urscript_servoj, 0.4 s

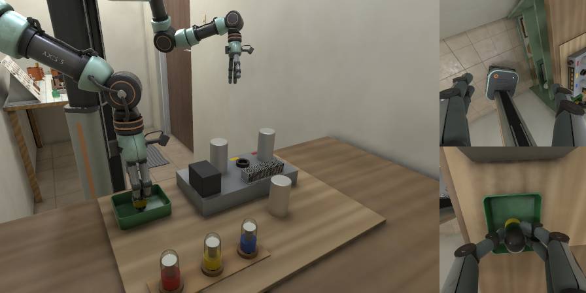R joints -44 47 108 35 -59 72, 204 -434 69, 3 -4 -100, 56 -83 5, 20, tips 0 -19 144, 12 19 146, -12 17 146. L joints -1 19 111 40 -102 113, 416 238 214, 6 -33 -94, 17 -93 34, 126, tips 0 75 145, 12 -74 147, -12 -74 147. Torso joints 922. Base. Camera 421 -950 427, -5 91 -41, 100 6 2
servoj([-0.7619, 0.8257, 1.8791, 0.6121, -1.0225, 1.2639]) # right
rq_move(215) # right
set_thumb([0.000, -0.019, 0.144]) # right
set_index([0.012, 0.019, 0.146]) # right
set_middle([-0.012, 0.017, 0.146]) # right
servoj([-0.0158, 0.3395, 1.9394, 0.6945, -1.7838, 1.9657]) # left
rq_move(0) # left
set_thumb([0.000, 0.075, 0.145]) # left
set_index([0.012, -0.074, 0.147]) # left
set_middle([-0.012, -0.074, 0.147]) # left
set_torso([0.922])
set_base([0.000, 0.000, 0.0000])

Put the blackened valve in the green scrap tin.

servoj([-0.7493, 0.7997, 1.8601, 0.5993, -1.0228, 1.2421]) # right
rq_move(245) # right
set_thumb([0.000, -0.001, 0.136]) # right
set_index([0.012, 0.002, 0.139]) # right
set_middle([-0.012, 0.002, 0.141]) # right
set_base([0.000, 0.000, 0.0001])
